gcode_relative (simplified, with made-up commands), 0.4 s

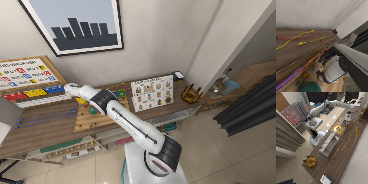R 640 344 851, -8 -10 -99, 34 -94 7, 36, tips 22 38 176, 34 95 178, 9 95 178, -14 57 94, -30 56 84. Base. Head -15 48. Camera 18 138 1596, 65 -17 -74, -26 -97 0

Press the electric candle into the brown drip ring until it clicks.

G91 G1 X0.4 Y-0.5 Z-9.2 A0.0 B0.0 C0.0 S22.2
M100 (thumb) 0.2 3.1 0.0
M100 (index) 0.0 -5.9 0.0
M100 (middle) 0.0 -5.4 0.0
